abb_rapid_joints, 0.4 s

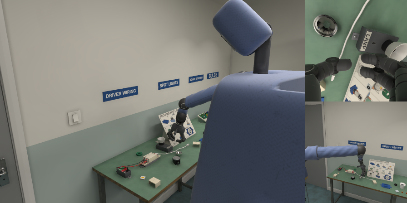R joints 98 51 -124 87 -49 -12 103, 913 -509 895, 37 -11 -92, 87 39 30, 16, tips 0 -20 158, 15 19 160, -15 19 160. Torso joints 781. Base. Camera -215 597 1584, 77 -60 -22, -62 -79 -2
MoveAbsJ [98.5,51.4,-123.7,87.2,-49.3,-11.9,103.1], vmax, fine, tool0;
g_MoveTo 16.2;
Set_thumb [0.0,-20.0,158.4];
Set_index [15.2,18.7,160.2];
Set_middle [-15.2,18.7,160.0];
Set_torso [781.2];
Set_base [0.0,0.0,0.0];

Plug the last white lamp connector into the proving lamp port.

MoveAbsJ [95.2,48.7,-122.1,68.6,-56.1,5.1,86.7], vmax, fine, tool0;
g_MoveTo 16.6;
Set_thumb [0.0,-19.4,158.1];
Set_index [15.2,18.6,160.4];
Set_middle [-15.2,18.9,160.2];
Set_torso [779.6];
Set_base [-0.1,0.0,0.0];
